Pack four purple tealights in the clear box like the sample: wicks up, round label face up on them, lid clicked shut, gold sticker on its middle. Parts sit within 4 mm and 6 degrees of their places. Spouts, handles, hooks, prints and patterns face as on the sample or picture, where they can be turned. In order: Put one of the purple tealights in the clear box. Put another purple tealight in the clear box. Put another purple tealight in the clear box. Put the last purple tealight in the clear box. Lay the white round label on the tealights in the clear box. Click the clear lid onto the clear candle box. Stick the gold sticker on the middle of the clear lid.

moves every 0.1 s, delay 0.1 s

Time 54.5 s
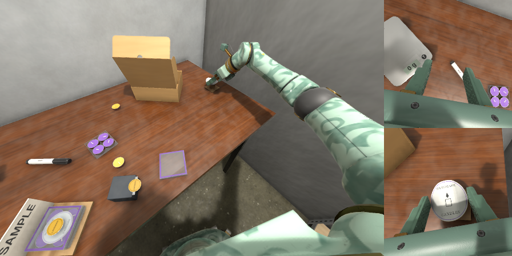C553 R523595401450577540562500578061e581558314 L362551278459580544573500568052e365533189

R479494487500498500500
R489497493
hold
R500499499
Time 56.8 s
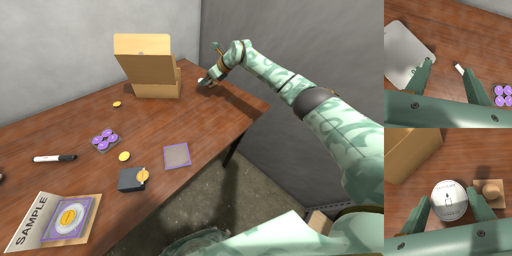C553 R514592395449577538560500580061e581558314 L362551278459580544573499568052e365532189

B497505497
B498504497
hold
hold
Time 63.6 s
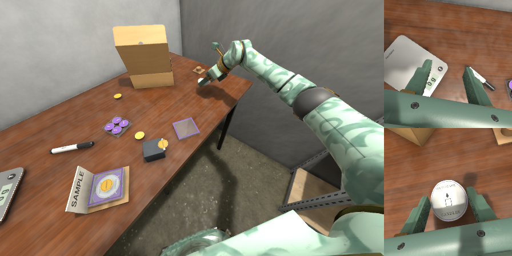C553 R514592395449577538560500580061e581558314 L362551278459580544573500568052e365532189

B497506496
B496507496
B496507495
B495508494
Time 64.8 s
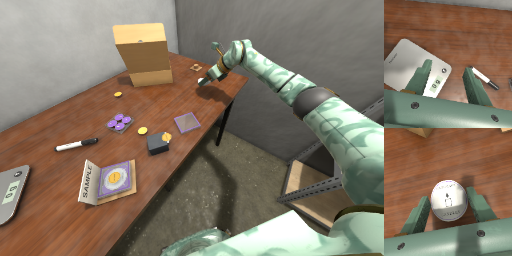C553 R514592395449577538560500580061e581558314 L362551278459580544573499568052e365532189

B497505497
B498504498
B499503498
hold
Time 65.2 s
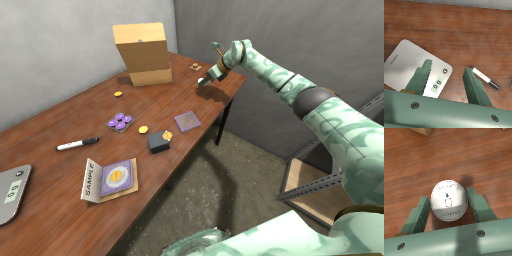C553 R514592395449577538560500580061e581558314 L362551278459580544573499568052e365533189

hold
B499501499
B497503498
B497505497
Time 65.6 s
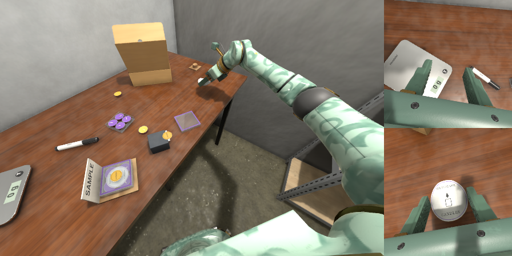C553 R514592395449577538560500580061e580558314 L362551278459580544573500568052e365532189

B496506496
B496507495
B495508494
B495509494
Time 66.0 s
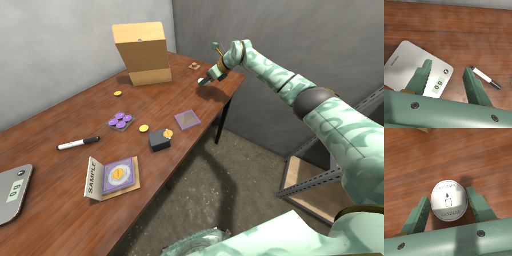C553 R514592395449577538560500580061e580558314 L362551278459580544573500568052e365532189

B495509494
B495508494
B495508494
B495508495
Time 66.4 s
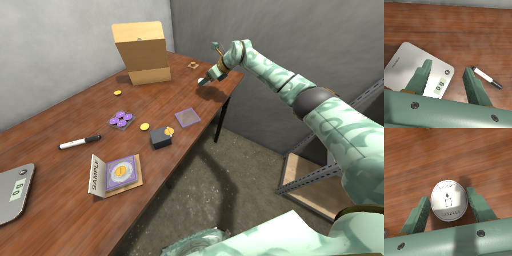C553 R514592395449577538560500580061e580558314 L362551278459580544573500568052e365532189

B496507496
B497506496
B497505497
B498503498
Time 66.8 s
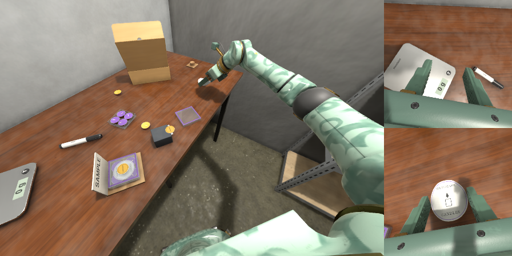C553 R514592395449577538560500580061e581558314 L362551278459580544573499568052e365532189

hold
hold
hold
hold
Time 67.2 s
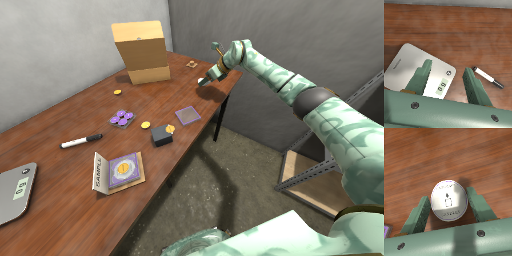C553 R514592395449577538560500580061e580558314 L362551278459580544573500568052e365532189

hold
hold
R491498493500499500500
R480496486500498500500
R468494479500497499500
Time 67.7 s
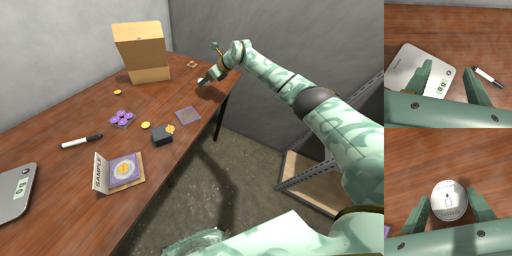C553 R511592394449577538559500581061e580558314 L362551278459580544573500568052e365532189

R461493474500497499500
R457493473500496500500
R456494473500496500500
R456495474500496500500
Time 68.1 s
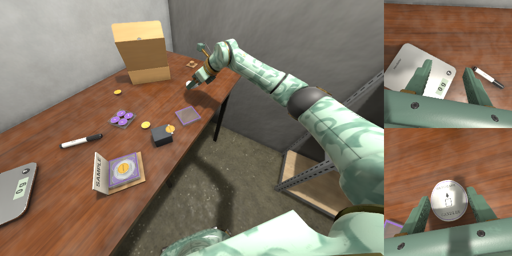C553 R496590385448577536556500583061e576558315 L362551278459580544573500568052e365532189

R455496473500496500500
R456498473500496500500
R456499473500495500500
R456500474500495500500
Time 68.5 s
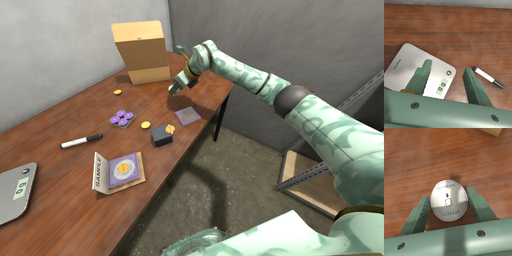C553 R475589372446578532550499587061e563558318 L362551278459580544573500568052e365532189

R455501473500496500500
R457502473500496501500
R457504473500496501500
R456505474500496500500
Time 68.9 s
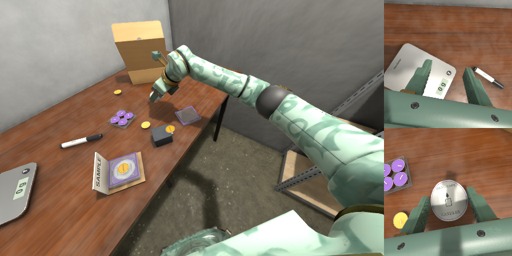C553 R455589361443577528544500590061e550559317 L362551278459580544573500568052e365532189

R456505474500496500500e463504493
R457505474500496500500
R458506474500496500500
R465505478501497500500
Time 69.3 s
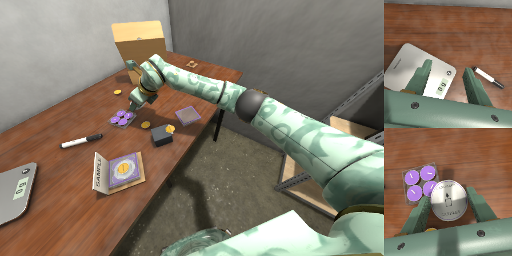C553 R436592350442578525539500592061e534559314 L362551278459580544573500568052e365532189

R475504484501498501500
R487501491500498501500
R496500497
R500499500500500500500
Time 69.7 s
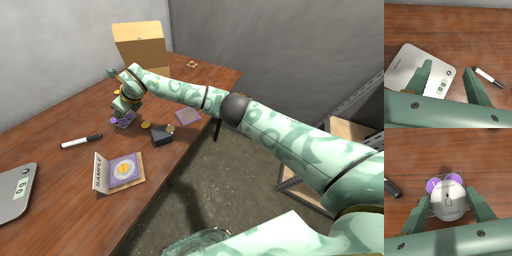C553 R427594345441577523536500593061e528560312 L362551278459580544573500568052e365532189

hold
R499500499
R493506500
R487512500500501500500
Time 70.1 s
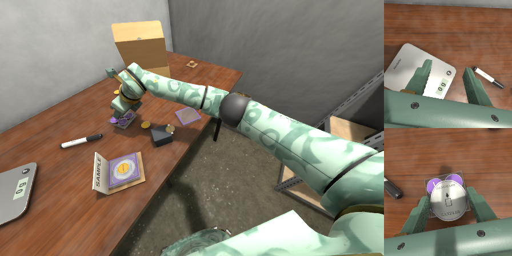C553 R426594345441577523536500593061e527560311 L362551278459580544573499568052e365532189

R488514500
R492512500
R496507500
hold
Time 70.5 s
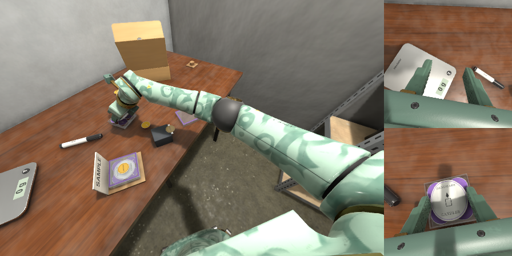C553 R422600345441578524537500593061e522561308 L362551278459580544573500568052e365532189

hold
R501499500
hold
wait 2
R500499500500500500505
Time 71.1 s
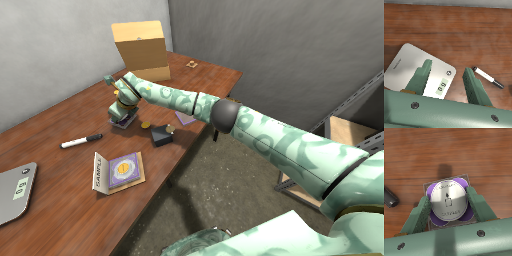C553 R421600345441577524537500593061e522561308 L362551278459580544573499568052e365533189

hold
R500499499
hold
hold
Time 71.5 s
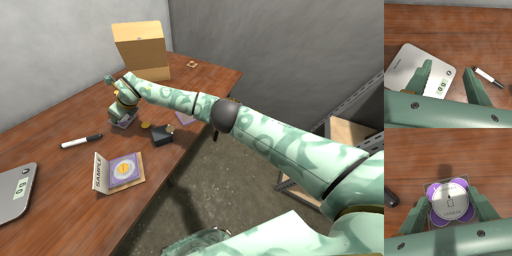C553 R421600345441578524537500593066e522561308 L362551278459580544573499568052e365533189

hold
R504489500 L511501506500504500540
R510477501 L523503513500509500540
R525473503500500501500 L535505520500514500540
R539475504 L542507524500517500500
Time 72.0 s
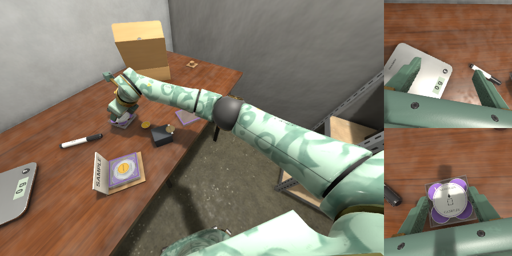C553 R424594345441577524537500593066e528559312 L369552282463580548579500561092e364532194

R546476505 L545508526500518500500
R547475505 L546508526500518500500
R547476505e543495510 L546508525500519500500
R549477505 L546509525500519500500
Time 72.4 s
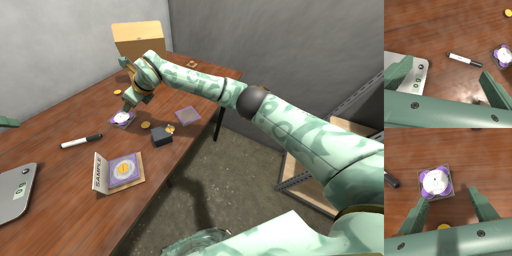C553 R444583347441577524537500593066e547556318 L388555293477580556592500538110e363532206

R549478505 L546510525500519500500e502497533
R548478505500499499500 L546510525500518499500e503500534
R549479505 L546510525500518499500e505501536
R549480505 L545512525500519500500
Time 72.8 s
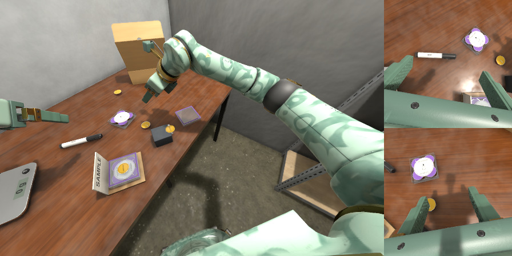C553 R462575349441577524537500593066e561554319 L406559303491580559599500515110e364531218

R550481505 L545512524501519500500
R551481505 L546513524501519500500
R550483506 L546514524500518500500
R550485506500499500500 L545514524500518500500
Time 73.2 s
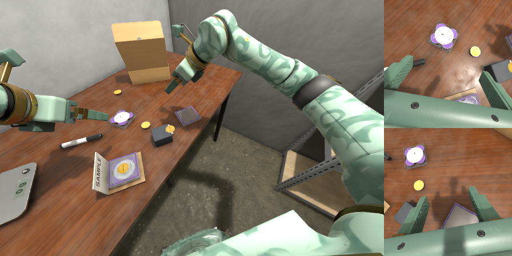C553 R483567351441577524537499593066e579550317 L426565314508580559599500487110e368534234

R551485506 L545515524500518499500
R552486505 L545516524501519499500
R552487505 L545517524501519500500
R551489505 L544518523500518500500
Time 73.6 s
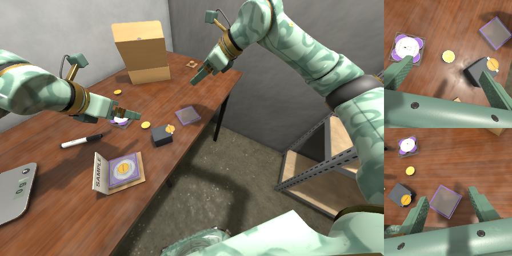C553 R507560354440577524536499593066e600546307 L448573326526580554590500457110e379540253

R551489506 L544518524500518500500
R549489505 L544518524501518500500
R542491504 L544518523501518500500
R531494503499499500500 L544519523500519500500
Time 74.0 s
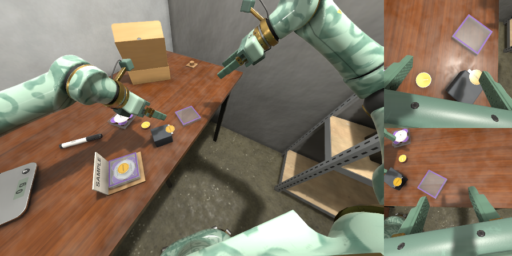C553 R529555356440577523536500593066e611542298 L467581336539580545575500434110e392545267

R516497502 L543520523500518500500
R505499501500500500500 L541521522501517500500
L534518518501515500500
R500499499 L525513514501511500500
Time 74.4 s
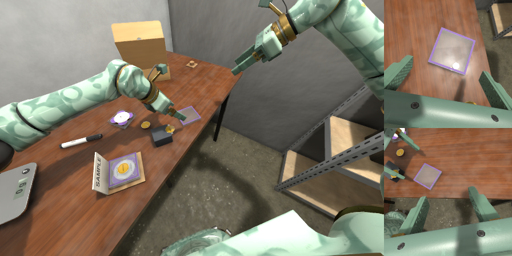C553 R535554357440577523535500594066e613542297 L486590345550580533556499417110e409549276

L513507508501506500500
L503502503
hold
hold
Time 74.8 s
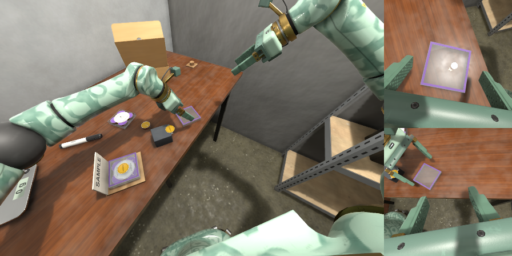C553 R535554357440577523535500594066e613542297 L491593348552580529549500413110e414550278

hold
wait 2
L499499500
hold
hold
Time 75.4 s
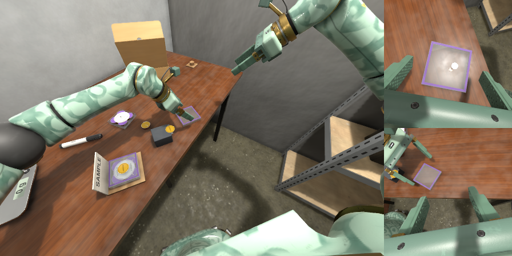C553 R535554357440577523535500594066e613542297 L491593348552580529549500413110e414550278

hold
L507507501500500500491
L514516503500501500500
L511520503
L505518501
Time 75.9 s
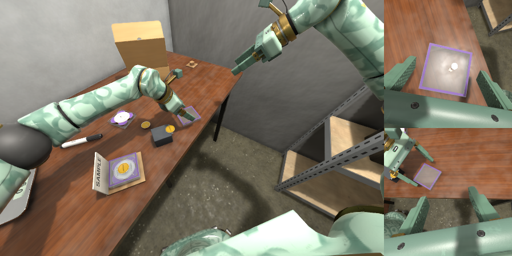C553 R535554357440577523535500594066e613542297 L494597349552580529548500412101e418553279

L501511500
hold
hold
hold
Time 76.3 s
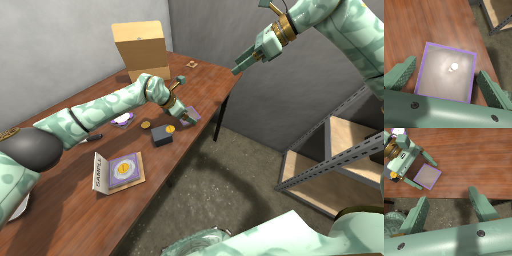C553 R535554357440577523535500594066e613542297 L495601349552580529548500412101e418555279

L500499499500500500482
hold
hold
L500499499500500500494
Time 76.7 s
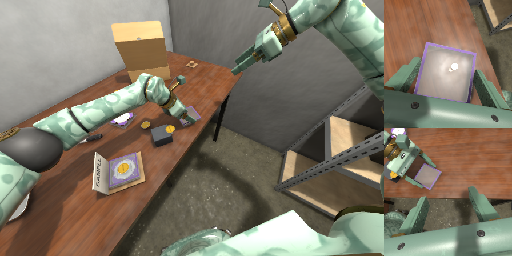C553 R535554357440577523535500594066e613542297 L495601349552580529548500412087e418555279

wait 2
L500486500
L498473500500499500500
L487465499500496500500
L474464498500493500500
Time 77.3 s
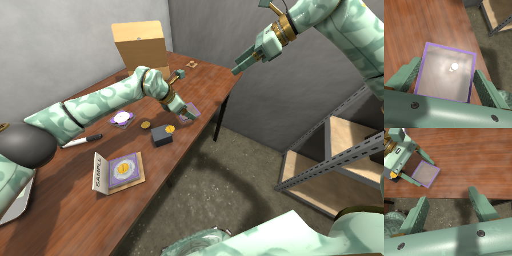C553 R535554357440577523535500594066e613542297 L493592349551580530551500414086e415550279

L459472497500489500500
L450483497500487500500
L445492497500485500500
L444497497500485500500
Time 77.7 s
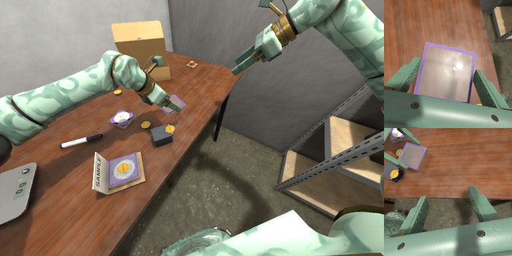C553 R535554357440577523535500594066e613542297 L476584348546580538564500423086e404545275

L445499496500485500500
L445501496500485500500
L445506496500485500500
L446511496500485500500
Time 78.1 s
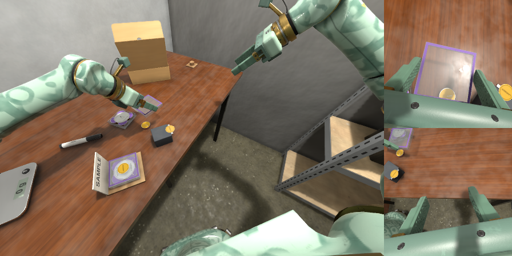C553 R535554357440577523535500594066e613542297 L449584347535580549581500441086e387545262

L446514496499485500500
L449515497500486500500
L457513497500488501500
L468510497500491501500
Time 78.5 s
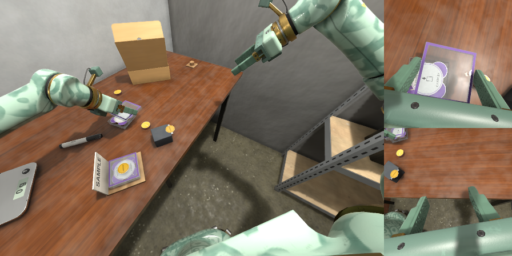C553 R535554357440577523535500594066e613542297 L427591346525580555591500459086e379548252

L482505498500495500500
L494501499500498500500
hold
hold
